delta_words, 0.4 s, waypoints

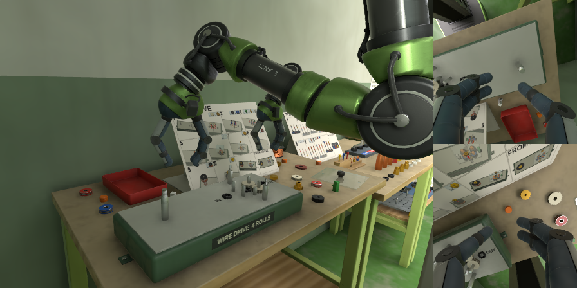R 177 218 876, -1 100 -1, 94 1 35, 37, tips 0 -28 145, 12 27 146, -12 27 146. L -68 168 545, 0 100 0, -96 0 -29, 39, tips 0 29 145, 12 -28 147, -12 -28 147. Base. Camera 360, 1 24 97, 100 -3 0

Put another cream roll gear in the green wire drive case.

R right 75 down 10 away 151 cw 5 open 1t500500500i500500500m500500500 L right 0 tipaway 0 open 1t500500501i500500500m500500500 B500500500
